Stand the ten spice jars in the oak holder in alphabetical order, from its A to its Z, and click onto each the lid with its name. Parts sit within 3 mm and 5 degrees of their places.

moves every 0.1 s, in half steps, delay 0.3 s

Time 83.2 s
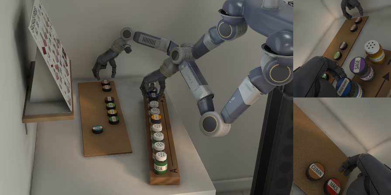C528 R455714704498600505405500468057t515511625i524583626m506583625r490540566l479539559e553684704 L511702632499600500592501460035t514479624i523430625m506430625r490457556l478458551e566694564

hold
hold
hold
L505512498t504468490i499516496m500514495
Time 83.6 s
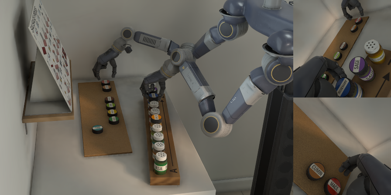C528 R455714704498600505405500468057t515511625i524583626m506583625r490540566l479539559e553683704 L511702632498600501592502460035t514480624i523431625m506431624r490457556l478458551e566694563

L505500498t501489498i500505499m500505499
L505496498t500501500i500499500m500499500
L505492498t500502500i499498500m500498500
L505480498t500503500i499497500m500497500
L503468499t500503500i499496500m500497500
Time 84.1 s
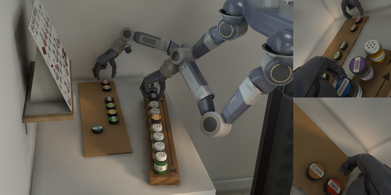C528 R454714704498600505405500468057t515511625i524583626m506583625r490540566l479539559e553684704 L511702632500600500592500460036t514481624i524430625m506430625r490457556l478458551e566694564

L486462503t500510499i500488500m500488500r500502503l500502504
L465466507500498500500t500507500i501491500m500491501r500501503l500501503
L441482512500496500500t501504500r500502506l501502506
L425498518500494500500t501499500m500498500r500501504l501501503
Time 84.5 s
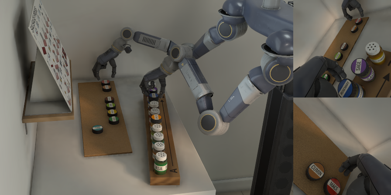C528 R455714704498600505405500468057t515511625i524583626m506583625r490540566l479539559e553684704 L511697632500600500592500460044t514485624i523426625m506426625r490457556l478458551e562691565

L414516522500494500500l500500502
L408532526502492501500r500500502l500500502
L408544526501490503500r500500502
L411552525501490503500r500500502
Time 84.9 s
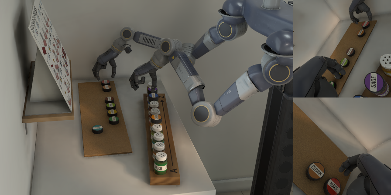C528 R454714704498600505405500468057t515511625i524583626m506583625r490540566l479539559e553684704 L497695636501600499593499463058t515490624i524418625m506418625r490459562l479461556e555683570

L418556524501492503500r500500502l500500502
L429554520501494503500
L445544516501496503500
L463532510r500501501
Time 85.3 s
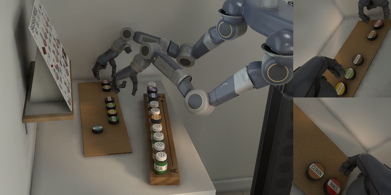C528 R454714704498600505405500468057t515511625i524583626m506583625r490540566l479539559e553684704 L476705642501600500595499469057t515490624i524418625m506417625r490459564l478461558e551674578

L481518505l501500500
hold
hold
hold
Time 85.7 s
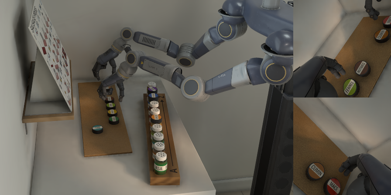C528 R454714704498600505405500468057t515511625i524583626m506583625r490540566l479539559e553684704 L465714646501600500596499472057t515490624i524418625m506417625r490460566l478461559e549667585

hold
hold
L505498498
L506498496
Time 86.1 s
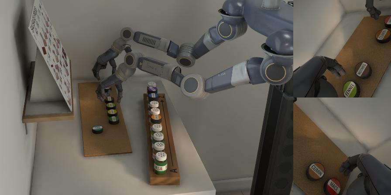C528 R454714704498600505405500468057t515511625i524583626m506583625r490540566l479539559e553684704 L465714646500600500596500472057t515490624i524418625m506417625r490460566l479461559e549667585

hold
hold
hold
R503512499t500505500i500496500m500496500 L503512497t500495500i500504500m500504500
R503524499t500506500i500495500m500495500 L503524497t500494500i500505500m500505500
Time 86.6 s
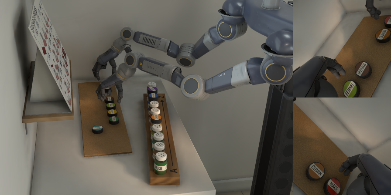C528 R454714704498600505405500468057t515511625i524583626m506583625r490540566l479539559e553684704 L465714646500600500596500472057t515490624i524418625m506417625r490460566l479461559e549668585

R503530499t500506500m500495500 L503530499i500505500m500505500
R503526499500502500500t500504500i500495500m500495500 L503526499t500495500i500505500m500505500
R503518499t500504500i500494500m500495500 L503518497i500505500m500505500
R503508497t499504500i500494500m500495500 L503510497t500496500i500505500m500505500
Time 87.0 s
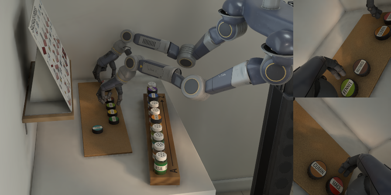C528 R454718704498600505405500468047t515516625i524579626m506578625r490540566l479539559e554685703 L465719646500600500596500472048t515485624i524422625m506421625r490460566l479461559e550668585

R503502497t499504500i500494500m500495500 Lt500497500i500505500m500505500
Rt500499500i500494500m500499500 Lt500501500i500505500m500505500
Rt501508499i499496499m500496499 Lt500494499i500503499m500502499
R503496499t502525494i498490497m500490496r500500497l500501498 L503496499t502477495i499509498m500508497r500500498l500500498
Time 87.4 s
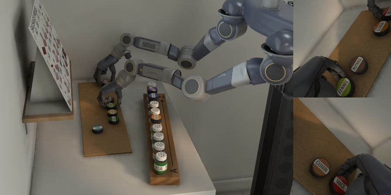C528 R455721704498600505405500469039t515519625i524572626m506573626r490540566l479539559e554686702 L465722645500600500596500472039t515482624i524428625m506427625r490460566l479461559e550669586

R503484499t504538487i498484495m500484494l501500497 L503482499t503462488i498515496m500514495r500500497
R504466495t503530491i499486496m500487495r500500497l501500497 L504466495t504460486i497519495m499517494r500500497l501500497
R515448480i499485496m499485495r500500497l501501497 L511458485i497521494m499520493r500500497
R530440461500498500500r500500497l501500498 L519458471i497522493r500500497l501500498
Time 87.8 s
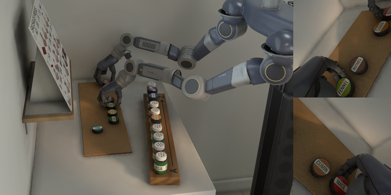C528 R455720704499600505405500469035t515521624i524571625m506572625r490540564l479539558e554686703 L465720646500600500596500472035t515479624i524429625m506428625r490460564l479461558e550669586

R542442437r500500497l500500498 L530460456t504462485r500500497l500500498e500528450
R550446424500498500500t503533489i497483495m500483494r500500497l500500498 L536460446t504461485r500500497l500500498
R554454414t503537487i497481495m500481494l500500498e512516492 L541462435500502500500
R554462410501496498500t504540484i497479493m500480492r500501497l500501498 L544464427501504498500r500499497l500499498
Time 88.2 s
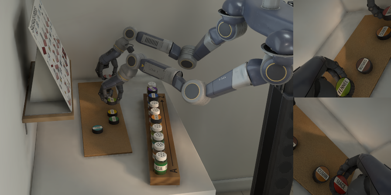C528 R460709696498600505405500468035t515521624i525571625m506572625r490540561l479539555e556687703 L468711640500600500596500472034t515479624i524429625m505429625r490460561l479461555e550673578

R555468406499494497500i498479494 L549468421499504497500
R553472405498494499500l500501499 L551468415498504499500
R554478404500494500500r499501499l500501499 L551470411500504500500r499499499l500499498
R554480404500494500500 L553472407501506498500
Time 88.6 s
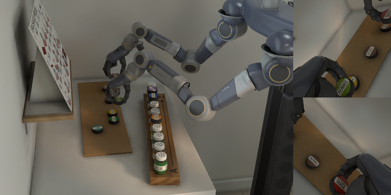C528 R471700677498600505406500466035t515521624i524571625m507572625r491541557l479540552e558691700 L477704625500600500595500470034t515479624i524429625m505429625r491460558l479460553e554682565

R554480404498492499500e491504481 L554474404499506497500
R554482404499492497500r500502499e486500481 L554474404499506497500r500499499
R554484404501492498500e482500475 L553476405499506497500
R555486402500492500500e478500471 L553480405500506500500
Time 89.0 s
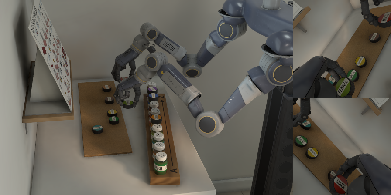C528 R482696656498600504408499461035t515522624i525571625m507572625r490541556l478541551e558694695 L488698605499600500594501466034t515479624i524429625m505429625r490459557l478459551e561690553

R555486402498494499500e474498469 L553482407500504500500
R552486403498494499500e469492465 L549482410499504497500
R552486403e465490459 L546484417499504497500
R553488405500496500500e461488453 L541486424
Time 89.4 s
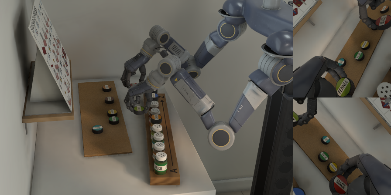C528 R493693635498600504410500456035t515522624i525571625m507572625r490543556l478541551e554694689 L499693585499600500593501463034t515479624i524429625m505429625r490458556l478459551e570696545

R552488409500496500500e462486451 L537488433500502500500
R546488417e465482450 L532490444
R536492435 L524492460499502497500
R526494455498498499500 L515494474
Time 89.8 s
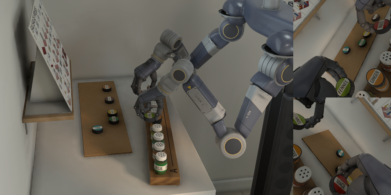C528 R504690614498600504412500453035t515522624i525571625m507572625r490543556l478541551e546691679 L508690568499600500592501461034t515479624i524429625m505429625r490458556l478459551e577698539

R514496478 L507496488
L503498497
hold
hold
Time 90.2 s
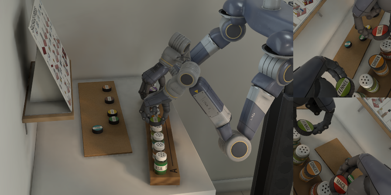C528 R510689603498600504412500453035t515522624i525571625m507572625r490543556l478541551e542689672 L511689561500600500592500460034t515479624i524429625m505429625r490458556l478459551e579698538

Rt505540484i496479493
Lt503461485r500499500
L501500503
L500500504
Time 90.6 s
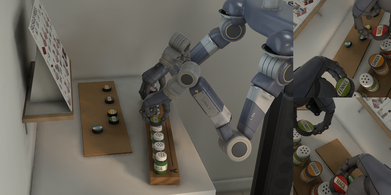C528 R510689603498600503412500452035t515522624i525571625m507572625r490543556l478541551e542689672 L511689561500600500592500460034t515479624i524429625m505429625r490458556l478459551e579698537

hold
hold
hold
R513514499
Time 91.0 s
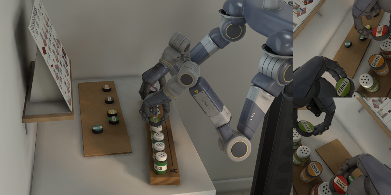C528 R510689603498600503412500452035t516522624i524571625m507572625r490543556l478541551e542689672 L511689562501600500592499460034t514478624i524429625m505429625r490457556l478459551e579698538

R522528499
R518534499
R506536501
R502536501
R502534501
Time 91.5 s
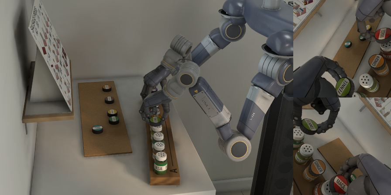C528 R512693603498600503412500452035t516522624i524571625m507572625r490543556l478541551e546692673 L511689562501600500592499460034t514478624i524429625m505429625r490457556l478459551e579698538

R502530501
R502528501
R502526501e514508508
R502530501503500499500
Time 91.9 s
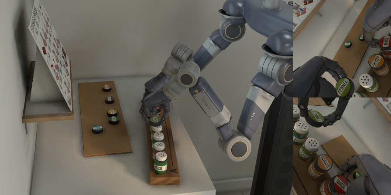C528 R513701602498600503412500452035t516522624i524571625m507572625r490543556l478541551e552697674 L511689562501600500592499460034t514478624i524429625m505429625r490457556l478459551e579698538

hold
R503526503
hold
hold
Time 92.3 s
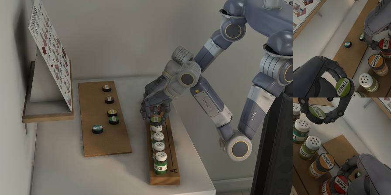C528 R512702602496600503412498452034t517521624i524570625m507571624r490543556l478541551e553697675 L512689562500600500592500460034t514478624i524429625m505429625r490457556l478459551e579698538

R503508503t502532490i498485496m499486496
R503496503t500511498i499495499m500495499
R503494503t500499500i500501500m501500500 L501498503
R505490504t500498500i500502500m500502500 L504498506
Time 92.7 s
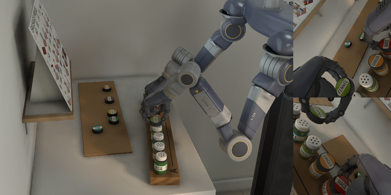C528 R512702602497600503412499452035t517520624i524570625m506571624r490543556l478541551e552697675 L511689561500600500592500460034t514478624i524429625m505429625r490457556l478459551e578698538

R506478502t500497500i500503500m500503500 L505498509
R501468503t500497500i500504500m500504500 L504498510
R477468512t499490499i500511500m500511500r500498504l500500503 L502498512
R452476525t499493500i500509501m500509501r500499503l500499503 L500500511
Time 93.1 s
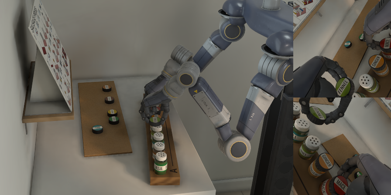C528 R513700603498600504412500452041t517517625i524572625m507573624r490543556l478541551e550696674 L511689562500600500592500460034t514478624i524429625m505429625r490457556l478459551e578698538

R431488540498496499500t499496500m500505501r500498507l501498506 L501500513
R420500549498494499500t499500500r500500504e495488537 L502500516
R416514555498494499500t499501500r500500504l500500503 L501498518
R413528556498492499500r500500502l500500502 L501498518
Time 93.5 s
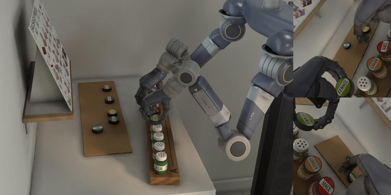C528 R503695607498600504413500451058t516509624i524582626m507583625r490541560l478540555e546692676 L511689565501600500592500460034t514478624i524429625m505429625r490457556l478459551e578698539

R416542553496490498500m500501500r500500502l500500502 L502500516
R421550553496492498500t500501500 L503500514
R429552550497494501500r500499501 L502500512
R437550545497494501500r500499501 L502498510
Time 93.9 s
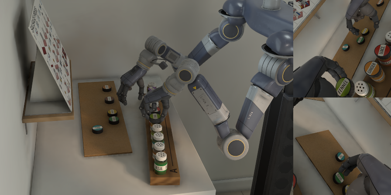C528 R484701619500600502416501446057t515510624i524583626m507582625r490541564l478539559e548691684 L511689568501600500592499460034t514478624i524429625m505429625r490457556l478459551e577698540

R450542535 L501498507
R466530524499498502500 L502498505
R485516511
R498504504
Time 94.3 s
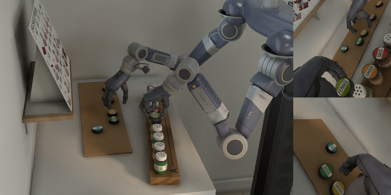C528 R470712629501600500418500443057t515511624i524583626m507583625r490540566l478539559e549691686 L511689571501600500592499460034t514478624i524429625m505429625r490457556l478459551e577698540

hold
hold
L502500501
hold
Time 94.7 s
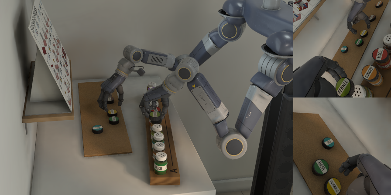C528 R468714631500600500418500442057t515511624i524583626m507583625r490540566l479539559e549691686 L511689571500600500592499460034t514478624i524429625m505429625r490457556l478459551e576698540

hold
R503498499
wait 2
R501512498t500505500i500496499m500495500 L514514504
R502526496 L521528507
R503530497t500505500i500495500m500495500 L517534505
R504528500t500504500i500495500m500495500e506502502 L507534503
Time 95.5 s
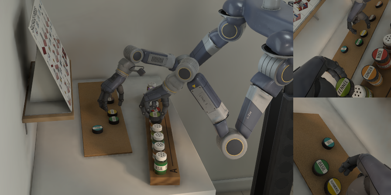C528 R468715631500600500418500442055t515512624i524582626m507582625r490540566l479539559e549691686 L512690571501600500592499460034t514478624i524429625m505429625r490457556l478459551e578699541

R502520501t500504500i500495500m500495500e503500503 L502534501
R501510503500500500500t500504500i500495500m500495500 L501534498
R502504501t500504500i500496500m500495500 L503532499
Rt500499500i500496500m499500500 L503528499
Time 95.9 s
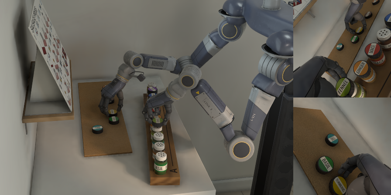C528 R468721630500600500418500442043t515517624i524575625m507575625r490540566l479539559e551693686 L514698572500600500592500460034t514478624i524429625m505429625r490457556l478459551e585703543

Ri500495500 L503524499
Rt500508499i500497500m500496499 L503528499
Rt501524495i499492498m500489497r500500498l500500498 L501528498
Rt502527493i498491497m500488496r500500497l501500497
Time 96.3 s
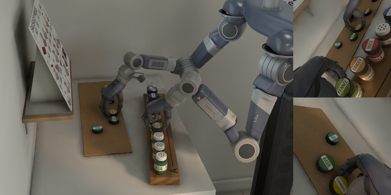C528 R468721631500600500419500442040t515517625i524571625m506574625r490540566l479539559e551693686 L514702572499600500592501460034t514478624i524430625m505429625r490457556l478459551e589705545

Rt502527493i498488497m499487496
Rt503528492i498487497m500486496r500500497l501501497
Rr500500497
Rl500500498
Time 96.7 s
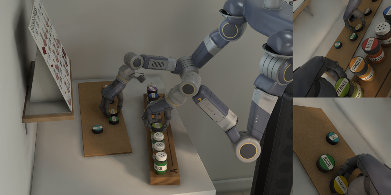C528 R468721631500600500419500442035t515521624i524571625m506572625r490540563l479539557e551693686 L513702572498600500592501460034t514479624i524431625m505430624r490457556l478459551e590705545

R499500497i498486496m499486495r500500497l500500498
hold
Rt502529491i498485496m500485495r500501497l500501498
R498498499
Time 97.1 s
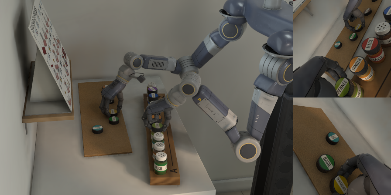C528 R468721631500600500419500442035t516521624i524571625m506572625r490540560l479540554e551693686 L513702572498600500592501460034t514479624i524431625m505430624r490457556l478459551e590705545

hold
Rr499501499l500501499
R501492498 L503514499t502478495i499510498m501509498
R501476498 L503500499t500499500i500501500m500501500
